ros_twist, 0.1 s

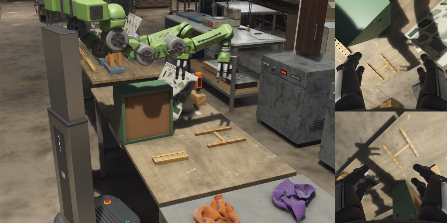R 679 -350 343, -1 1 -100, -80 -60 0, 99, tips 19 -58 147, 18 57 146, -18 57 147, -18 -57 147. L 541 -165 344, -1 2 -100, 80 60 0, 126, tips 19 74 146, 18 -74 146, -18 -74 146, -18 74 147. Base. Camera -804 -1792 988, 56 74 -39, 80 -60 0

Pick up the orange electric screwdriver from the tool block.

right_twist: {linear: {x: 0.000, y: 0.000, z: 0.000}, angular: {x: 0.00, y: 0.00, z: 0.00}}
right_gripper: {position: 0.099}
right_thumb: {thumb_x: 0.000, thumb_y: 0.000, thumb_z: 0.000}
right_index: {index_x: 0.000, index_y: 0.000, index_z: 0.000}
right_middle: {middle_x: 0.000, middle_y: 0.000, middle_z: 0.000}
right_ring: {ring_x: 0.000, ring_y: 0.000, ring_z: 0.000}
left_twist: {linear: {x: 0.000, y: 0.000, z: 0.000}, angular: {x: 0.00, y: 0.00, z: 0.00}}
left_gripper: {position: 0.126}
left_thumb: {thumb_x: 0.000, thumb_y: 0.000, thumb_z: 0.000}
left_index: {index_x: 0.000, index_y: 0.000, index_z: 0.000}
left_middle: {middle_x: 0.000, middle_y: 0.000, middle_z: 0.000}
left_ring: {ring_x: 0.000, ring_y: 0.000, ring_z: 0.000}
cmd_vel: {linear: {x: 0.194, y: 0.079}, angular: {z: -0.32}}
